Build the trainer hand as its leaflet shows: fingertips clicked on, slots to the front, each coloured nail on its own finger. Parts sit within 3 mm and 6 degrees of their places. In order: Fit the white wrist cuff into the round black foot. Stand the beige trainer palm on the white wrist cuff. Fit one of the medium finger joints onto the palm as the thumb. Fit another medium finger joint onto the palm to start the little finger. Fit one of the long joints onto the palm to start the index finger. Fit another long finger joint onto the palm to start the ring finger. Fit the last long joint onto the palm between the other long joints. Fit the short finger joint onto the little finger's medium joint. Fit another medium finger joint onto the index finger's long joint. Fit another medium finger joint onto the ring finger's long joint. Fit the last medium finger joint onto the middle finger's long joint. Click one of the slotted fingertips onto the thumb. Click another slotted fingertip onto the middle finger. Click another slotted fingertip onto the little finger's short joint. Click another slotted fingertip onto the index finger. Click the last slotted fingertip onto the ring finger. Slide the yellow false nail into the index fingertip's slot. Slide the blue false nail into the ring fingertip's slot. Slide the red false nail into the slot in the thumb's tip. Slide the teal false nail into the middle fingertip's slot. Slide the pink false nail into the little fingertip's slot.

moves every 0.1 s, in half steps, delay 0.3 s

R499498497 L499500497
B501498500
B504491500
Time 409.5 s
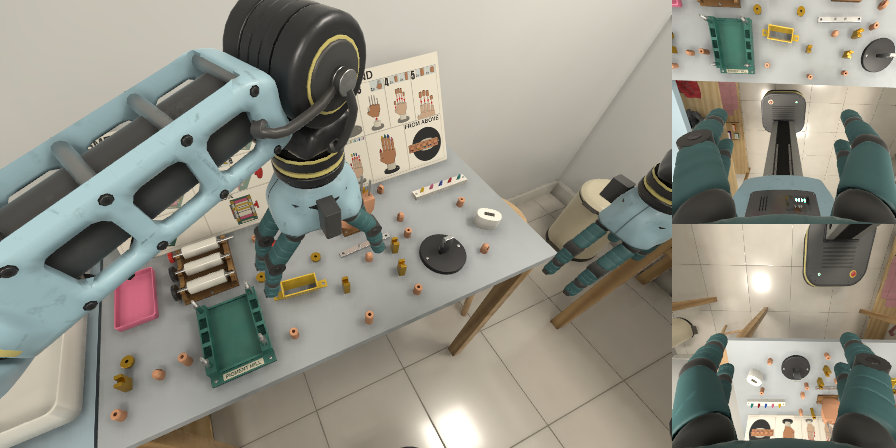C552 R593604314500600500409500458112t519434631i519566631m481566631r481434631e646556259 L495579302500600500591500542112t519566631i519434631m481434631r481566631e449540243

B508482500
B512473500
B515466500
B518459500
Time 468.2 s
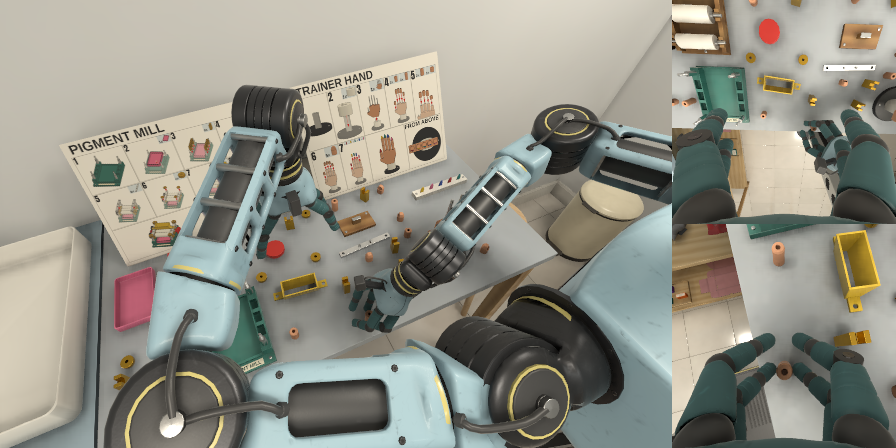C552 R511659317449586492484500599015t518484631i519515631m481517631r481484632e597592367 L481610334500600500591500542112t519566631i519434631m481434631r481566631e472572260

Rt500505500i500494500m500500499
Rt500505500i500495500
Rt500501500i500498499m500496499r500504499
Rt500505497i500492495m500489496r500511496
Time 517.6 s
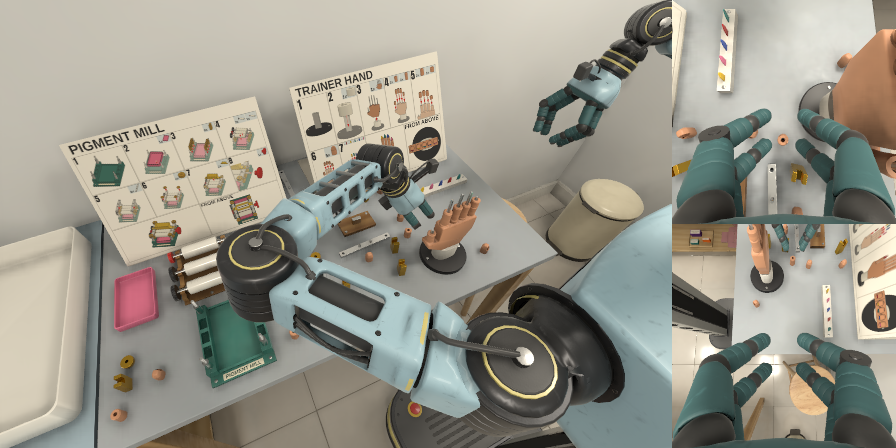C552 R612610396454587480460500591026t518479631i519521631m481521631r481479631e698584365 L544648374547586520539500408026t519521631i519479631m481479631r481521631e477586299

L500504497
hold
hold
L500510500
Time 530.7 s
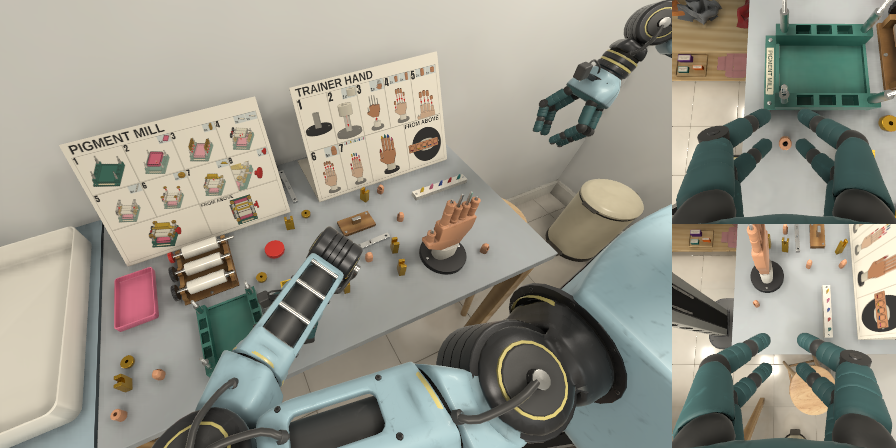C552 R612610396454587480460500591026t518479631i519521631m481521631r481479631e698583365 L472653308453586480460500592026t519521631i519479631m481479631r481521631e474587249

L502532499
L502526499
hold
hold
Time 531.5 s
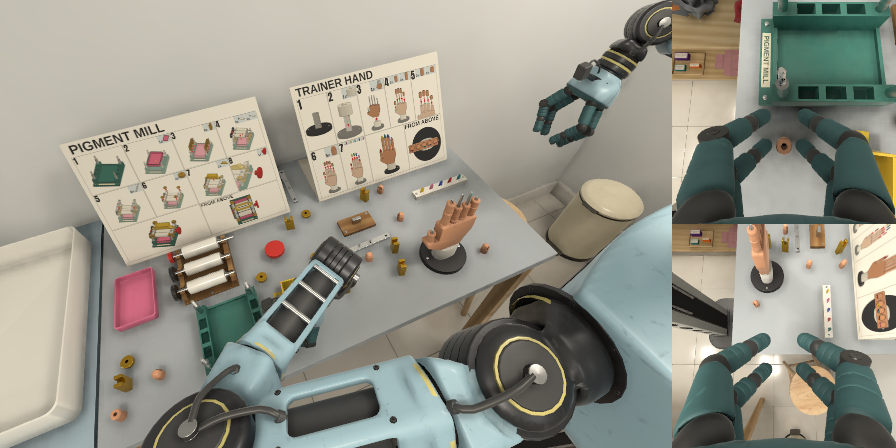C552 R612610396454587480460500591026t518479631i519521631m481521631r481479631e698583365 L472661308453586479460500592026t519521631i519479631m481479631r481521631e473587252

Lt500494500i500506500m500505500r500495500
Lt500494500i500506500m500505500r500495500
Lt500494500i500506500m500501500r500499500
Lt500494500i500506500
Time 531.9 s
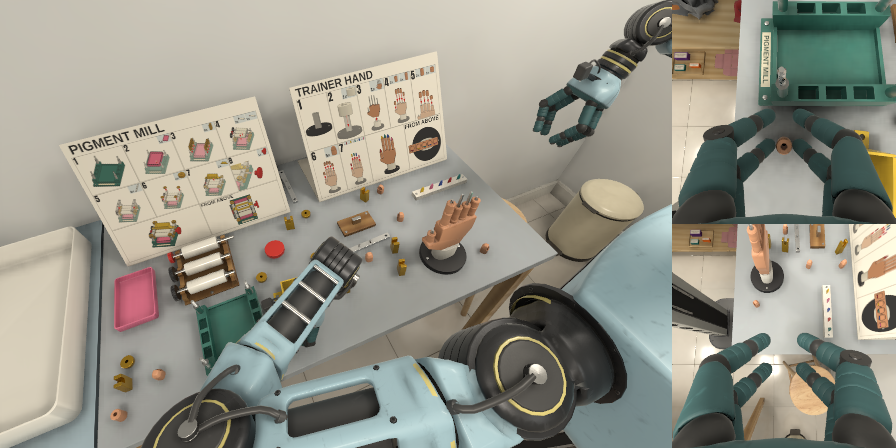C552 R612610396454587480460500591026t518479631i519521631m481521631r481479631e698583365 L472661308453586480460500592016t519516632i519484631m481483631r481517631e473587252

Lt500494499i500506499m500500499
Lt500497499i500504499m500502499r500497499
Lt500496498i500505497m500508497r500491497
Li500506497
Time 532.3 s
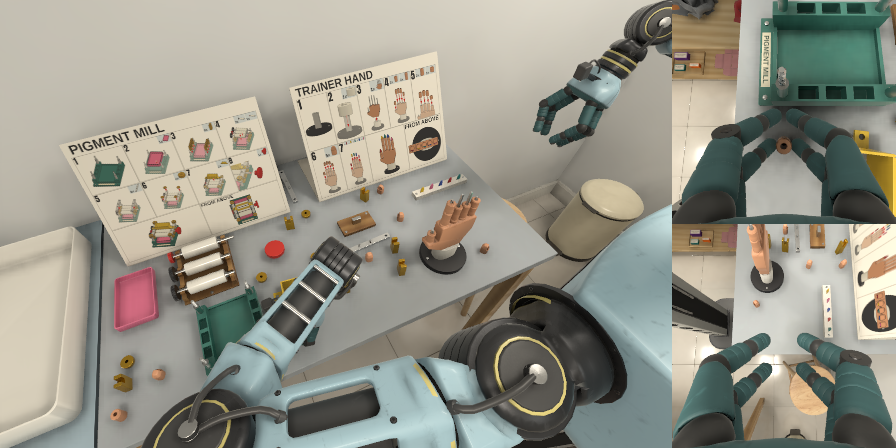C552 R612610396454587480460500591026t518479631i519521631m481521631r481479631e698583365 L472661308453586480461500592002t519508632i519490631m481484632r481516632e473587252

Lt500498499i500504498m500506498r500494498
Lr500494498
hold
Lt500498499
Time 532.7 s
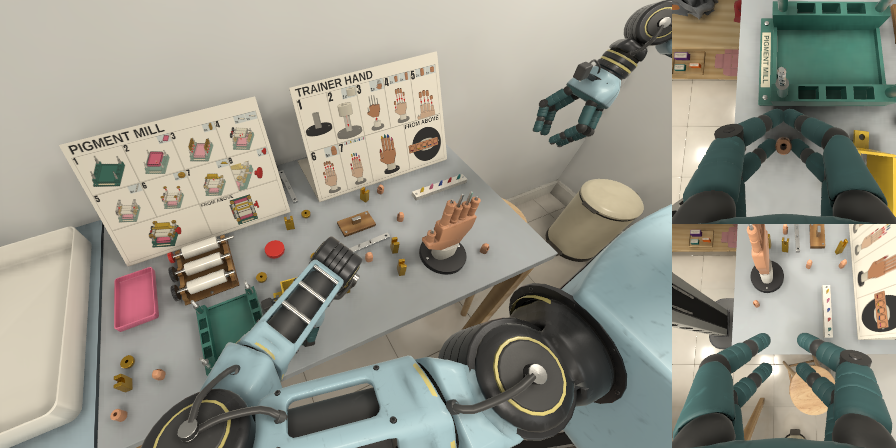C552 R612610396454587480460500591026t518479631i519521631m481521631r481479631e698583365 L472661308453586480460500592000t519506631i519493631m481485631r481515631e473587252

hold
hold
L502484499
L502466499
L502458499
L500460497
L500472497
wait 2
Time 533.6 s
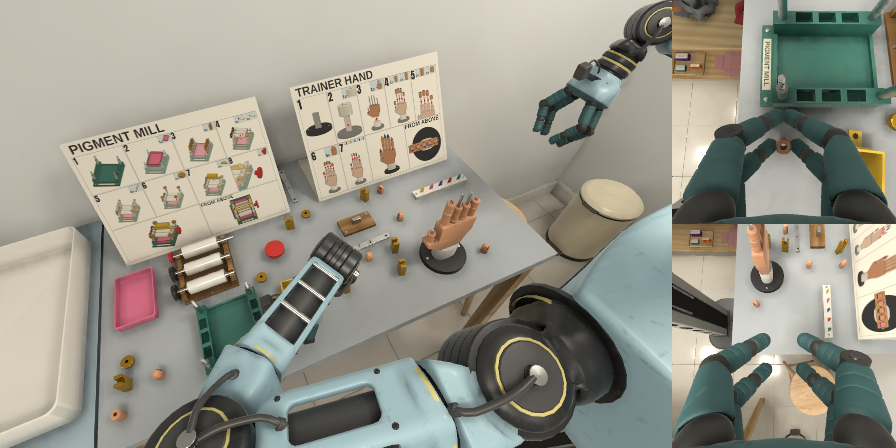C552 R612610396454587480460500591026t518479631i519521631m481521631r481479631e698583365 L472657308453586480460500592000t519506631i519493630m481485631r481514631e473587251

Li500503499
hold
hold
L503480500502502499500
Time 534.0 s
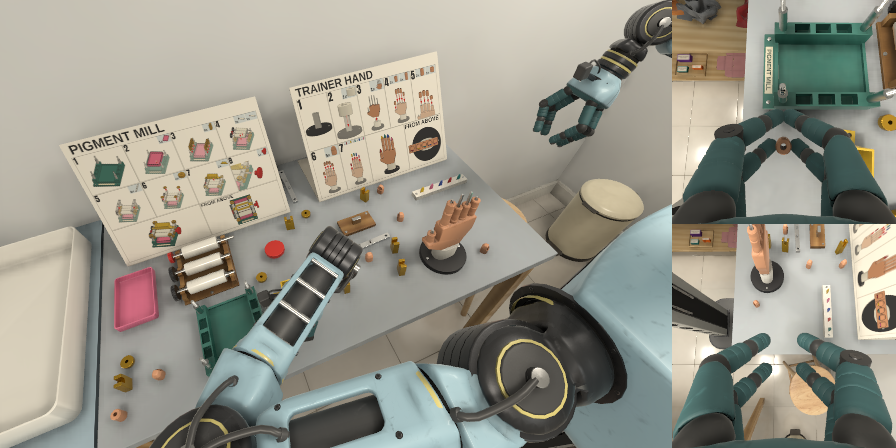C552 R612610396454587480460500591026t518479631i519521631m481521631r481479631e698583365 L472653308453586480460500592000t519506631i519493630m481485631r481514631e474587249

L508460504503506495500
L524440511506522482500
L540434519510540467500
L554438526511554456500
L560448532508562448500
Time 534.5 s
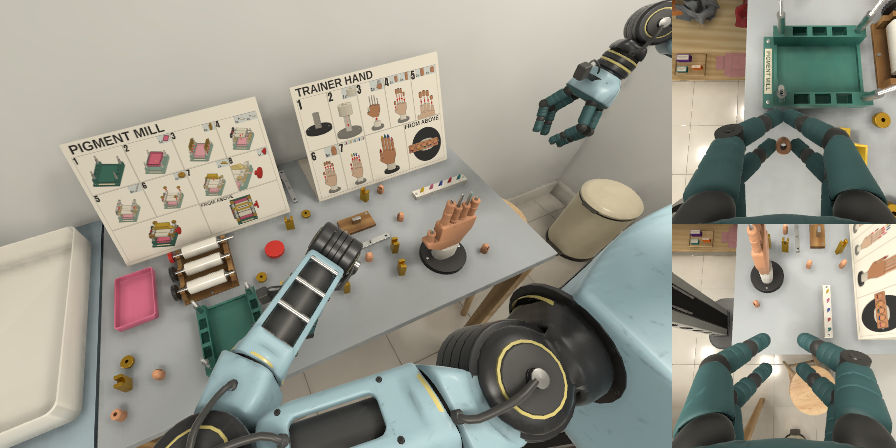C552 R612610396454587480460500591026t518479631i519521631m481521631r481479631e698583365 L473651309454587481461500592000t519506631i519493631m481485631r481514631e474587248

L566454535504566446500
L566458539500568444500
L571460541496570447500
L572460543492572448500
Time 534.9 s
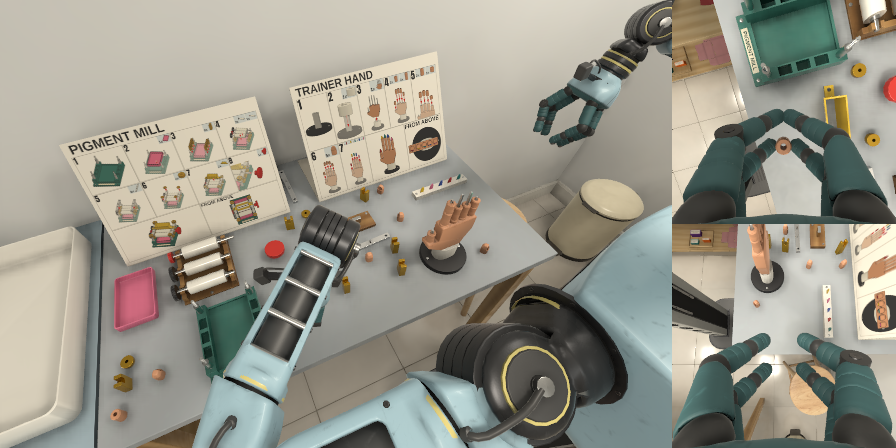C552 R612610396454587480460500591026t518479631i519521631m481521631r481479631e698583365 L481641313470595495486501599000t519506631i519493631m481485631r481514631e477588242

L575458543487574451500
L576458545484574457500
L580458547482578464500
L584458549481580469500
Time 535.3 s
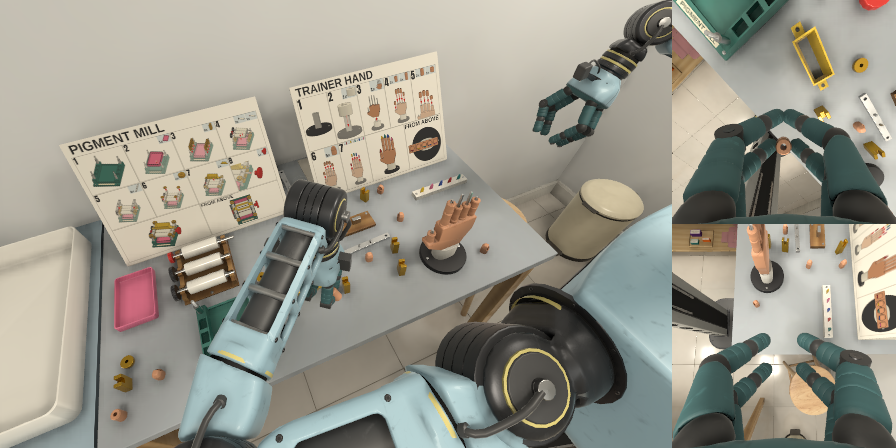C552 R612610396454587480460500591026t518479631i519521631m481521631r481479631e698583365 L493634320501600498530502595000t519506631i519493631m481485631r481514631e475585246

L588456551481582476500
L592456552485584484500
L596456552490586490500
L597456549496586495500e536450634
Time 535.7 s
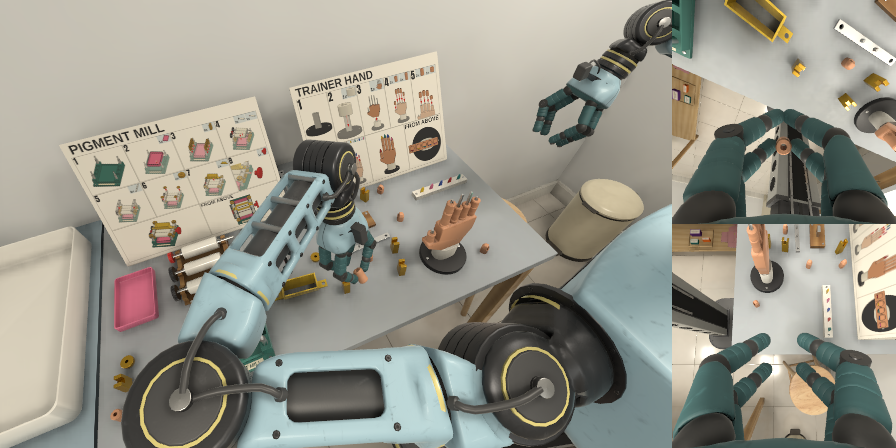C552 R612610396454587480460500591026t518479631i519521631m481521631r481479631e698583365 L506628328516597483567502574000t519506631i519493631m481485631r481514631e471578262

L597456549503586498500e545452622
L594454546510586500500e551454607
L591456545518584501500e549460589
L589456542527582499500e547464570
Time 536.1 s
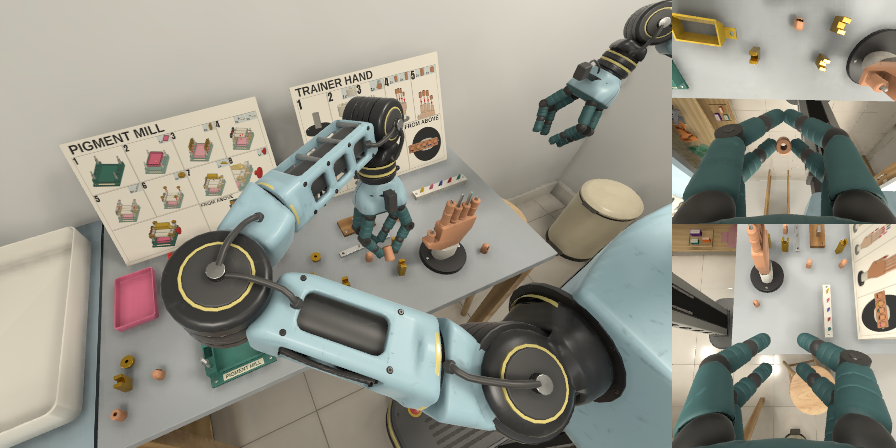C552 R612610396454587480460500591026t518479631i519521631m481521631r481479631e698583365 L519621335511595471592501540000t519506631i519493631m481485631r481514631e474570285

L586458542533580494500
L582460540537578489500
L578462538540576484500
L575464538543574477500
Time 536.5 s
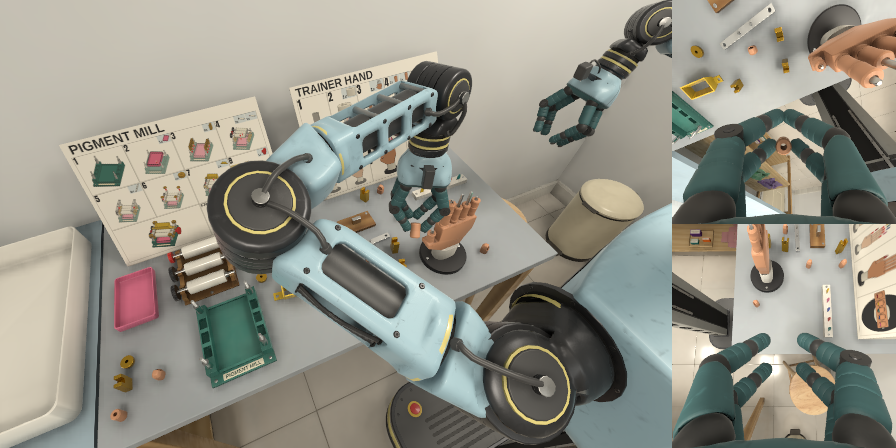C552 R613610396454587480460500591026t518479631i519521631m481521631r481479631e698583365 L535613344497598479599501488000t519506631i519493631m481485631r481514631e482562300

L571468536543572471500
L568470535544570465500
L566474535540568461500e481532492
L563476535538564458500e479542493
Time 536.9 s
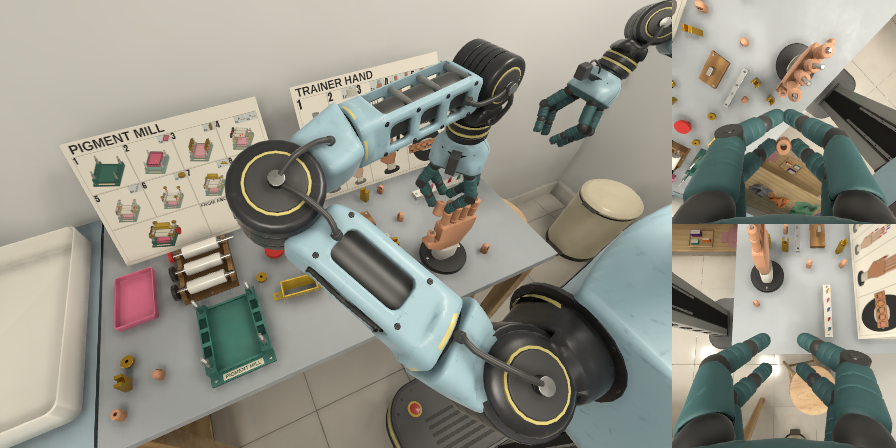C552 R613610396454587480460500591026t518479631i519521631m481521631r481479631e698583365 L548607351502600501585499448000t519506631i519493631m481485631r481514631e486560305

L559486533532558457500e482546496
L549498530528552458500
L534512521520538467500
L523520513513524477500
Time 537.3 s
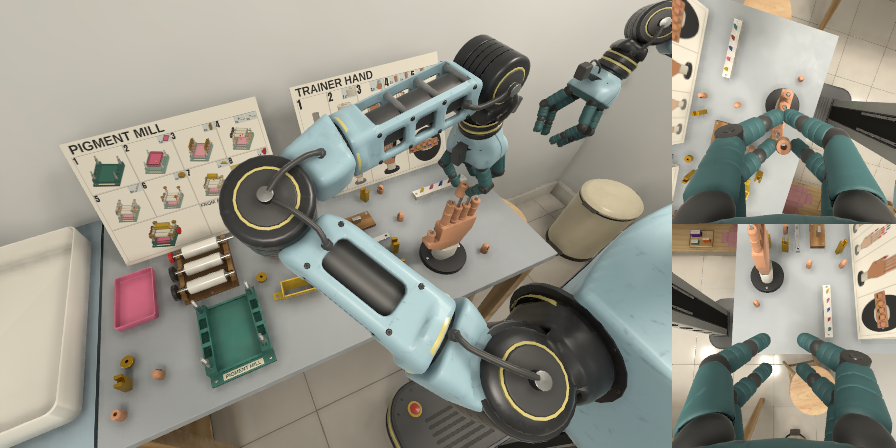C552 R613610396454587480460500591026t518479631i519521631m481521631r481479631e698583365 L560603357526595517560498420000t519506631i519493631m481485631r481514631e484564305

L511518504507512487500
hold
L502504499
hold
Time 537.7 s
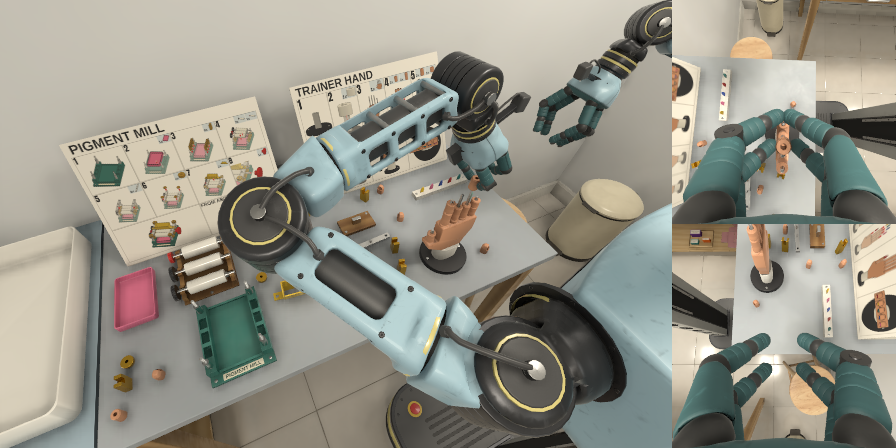C552 R612610396454587480460500591026t518479631i519521631m481521631r481479631e698583365 L566605361545587519542499409000t519506631i519493631m481485631r481514631e482572305

hold
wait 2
L498500497
hold
hold
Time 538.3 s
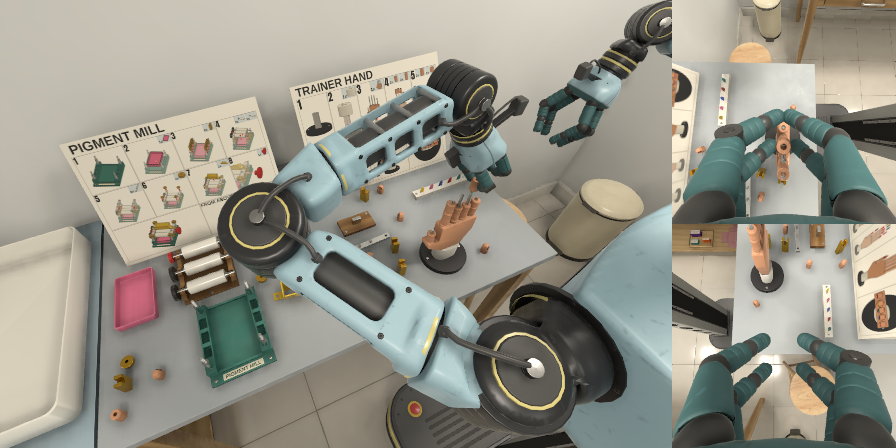C552 R613610396454587480460500591026t518479631i519521631m481521631r481479631e698583365 L567606361547586520540499409000t519506631i519493631m481485631r481514631e481574305

hold
L499504496500502500500
L501508494
L501512494
L499512496
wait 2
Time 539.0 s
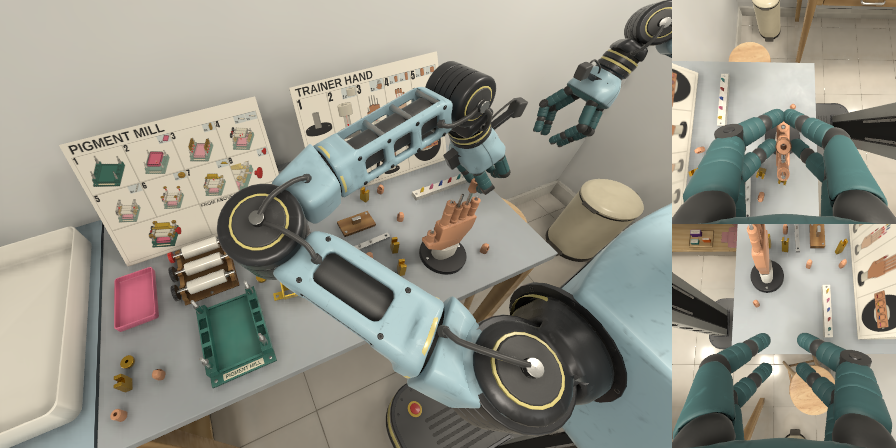C552 R613610396454587480460500591026t518479631i519521631m481521631r481479631e698583365 L567606361547586519540499408000t519506631i519493631m481485631r481514631e481574305

L500502497
hold
hold
hold
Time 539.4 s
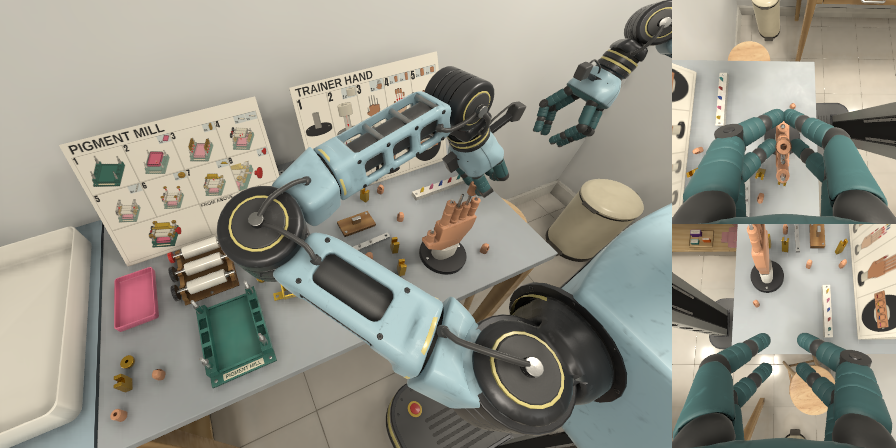C552 R612610396454587480460500591026t518479631i519521631m481521631r481479631e698583365 L566608361547586519540499408000t519506631i519493631m481485631r481514631e481575305

hold
hold
L498510497
L498522497
L498532497
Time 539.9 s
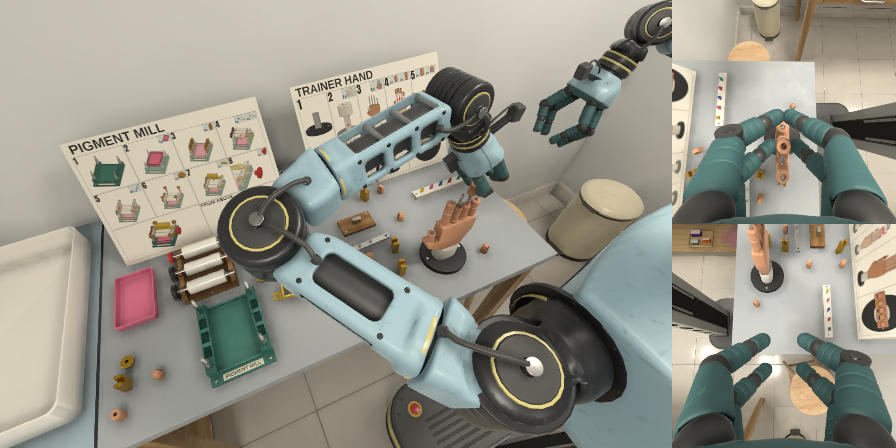C552 R613610396454587480460500591026t518479631i519521631m481521631r481479631e698583365 L567608361547586519540499408000t519506631i519493631m481485631r481514631e481575305

L500534497
L500530497
L500524497
Lt500502500i500499499m500503499r500497499
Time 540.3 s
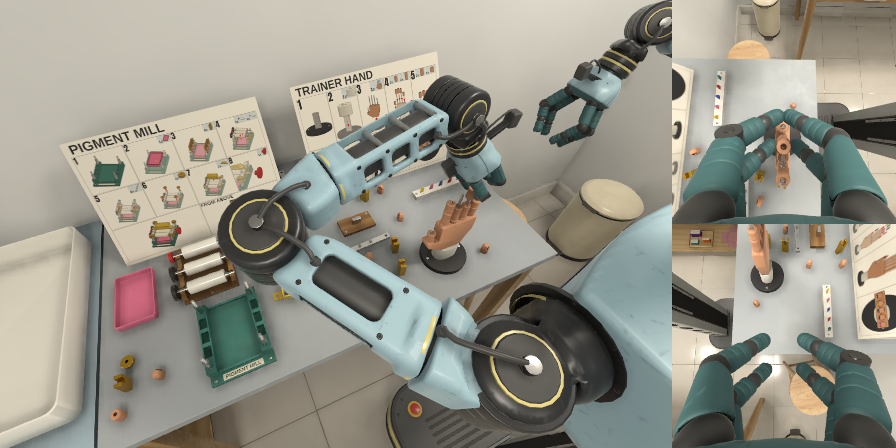C552 R613610396454587480460500591026t518479631i519521631m481521631r481479631e698583365 L566611361547586519540499408000t519506631i519493631m481485631r481514631e480576304

Lt500509500i500492500m500498500r500503499
Lt500514500i500487500m500495500r500506499
Lt500512500i500488501m500494500r500506500
hold
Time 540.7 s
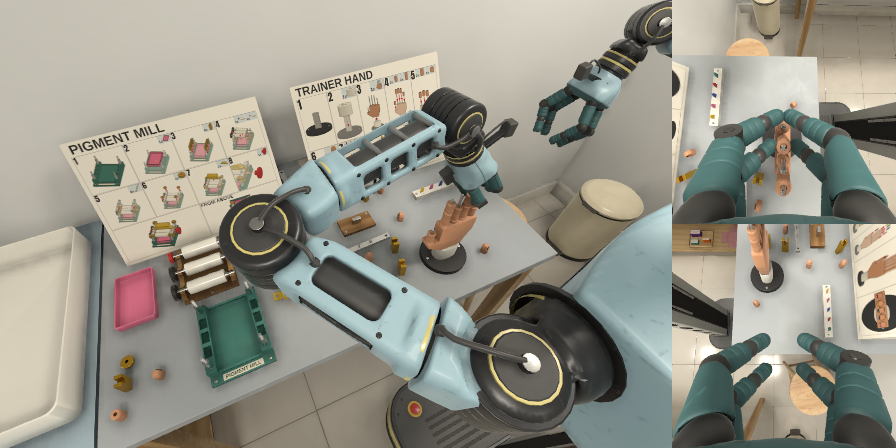C552 R612610396454587480460500591026t518479631i519521631m481521631r481479631e698583365 L567615361547586519540499408000t519507631i519492630m481485631r481515631e480578304

Lm500498500
hold
L499496498
L499480498
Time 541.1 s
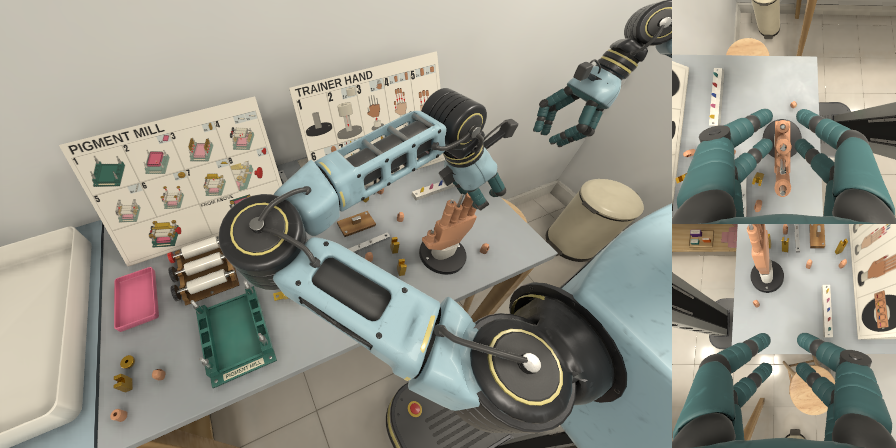C552 R613610396454587480460500591026t518479631i519521631m481521631r481479631e698583365 L567615361547586519540499408023t519520631i519481631m481479631r481520631e480578304

L493460495501498502500
L474444483498488507500
L447440468495474514500
L416464451490460520500e478460436
L393492439486448524500
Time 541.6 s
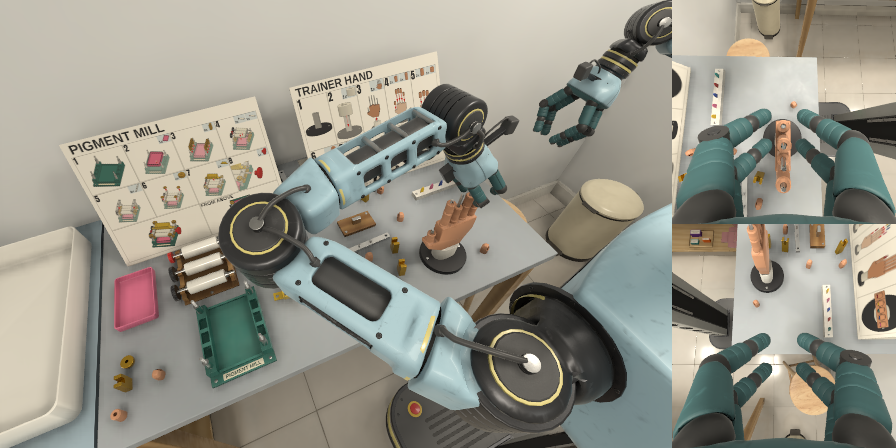C552 R612610396454587480460500591026t518479631i519521631m481521631r481479631e698583365 L566613361547586519540499408025t519521631i519479631m481479631r481521631e480577304

L380516431480440526500
L373528429477438526500
L372532430474438523500
L372532430475438520500
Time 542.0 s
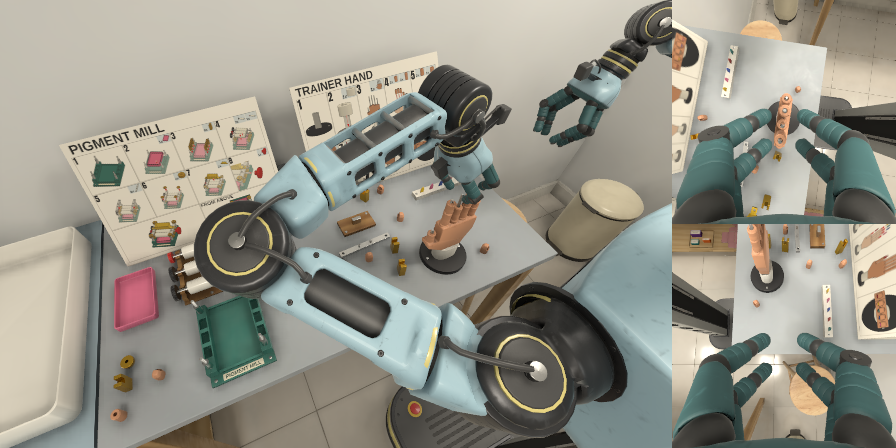C552 R613610396454587480460500591026t518479631i519521631m481521631r481479631e698583365 L555607355535591523556500417025t519521631i519479631m481479631r481521631e477572295

L370532429475436517500
L370532429477436516500
L370534429477436513500
L370534429477436510500
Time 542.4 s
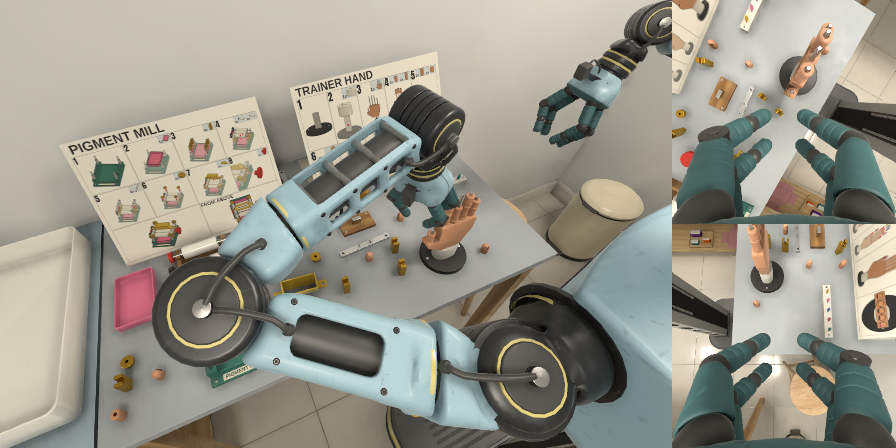C552 R612610396454587480460500591026t518479631i519521631m481521631r481479631e698583365 L534611344516596521581499441025t519521631i519479631m481479631r481521631e472573280

L370534429478436507500
L370534429481436505500
L369534427485436504500
L369532427490436503500
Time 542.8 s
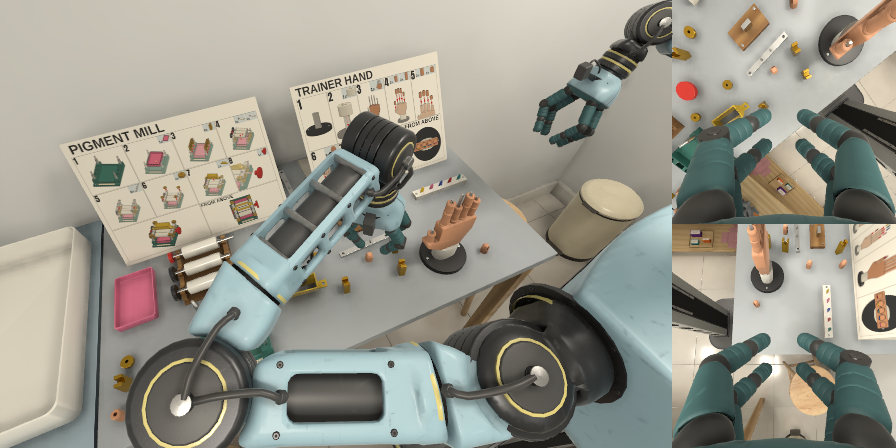C552 R612610396454587480460500591026t518479631i519521631m481521631r481479631e698583365 L513617333504599512596499473025t519521631i519479631m481479631r481521631e471578263

L369532427494436502500
Re500500503 L369532427496436501500e535526422
L369534427498436501500e537526430
L369534427501436504500
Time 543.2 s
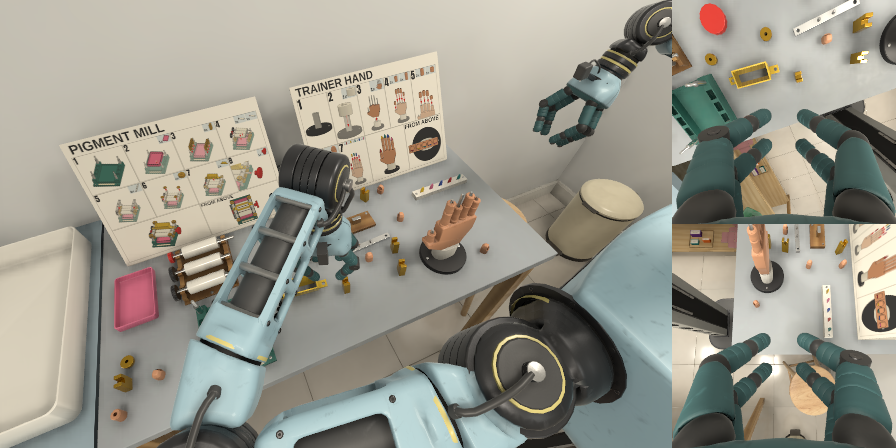C552 R612610396454587480460500591026t518479631i519521631m481521631r481479631e698583365 L492622322501600505600499508025t519521631i519479631m481479631r481521631e475583247

L371534426505438506500
L371534426507436509500
L371534426510436513500e534516456
L371534426511436514500
